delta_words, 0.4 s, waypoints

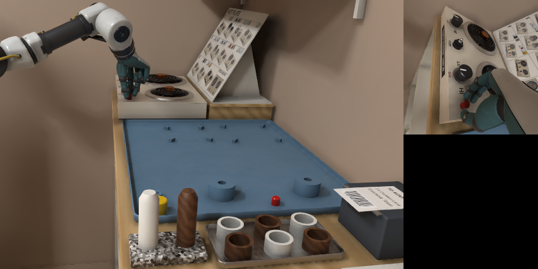R -193 284 1193, 1 100 4, 30 -4 95, 20, tips 15 29 125, 24 64 126, 6 64 126, -10 41 62, -22 40 57. Base. Camera 369, 2 32 95, 100 -6 0

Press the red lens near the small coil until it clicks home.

R up 13 near 2 tipaway 0 close 1t500500500i500501500m500499500r500500503l500500501 B500500500
